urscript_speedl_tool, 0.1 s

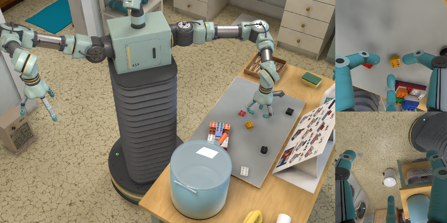R -525 1087 1049, 0 100 0, 96 0 28, 142, tips 0 -82 147, 71 41 147, -71 41 147. L 434 1337 1244, -3 100 -4, 60 -1 -80, 48, tips 0 32 132, 27 -16 133, -27 -16 132. Base. Camera 1426, -1 73 69, 100 1 0

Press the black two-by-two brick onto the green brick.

speedl(in_tool([0.000, 0.003, -0.001, 0.00, 0.00, 0.00]), a=5) # right
rq_move(0) # right
set_thumb([0.000, 0.000, 0.000]) # right
set_index([0.000, 0.000, 0.000]) # right
set_middle([0.000, 0.000, 0.000]) # right
speedl(in_tool([0.260, 0.054, 0.026, -0.03, 0.03, 0.28]), a=5) # left
rq_move(170) # left
set_thumb([0.000, 0.000, 0.000]) # left
set_index([0.000, 0.000, 0.000]) # left
set_middle([0.000, 0.000, 0.000]) # left
set_base([0.000, 0.000, 0.00])
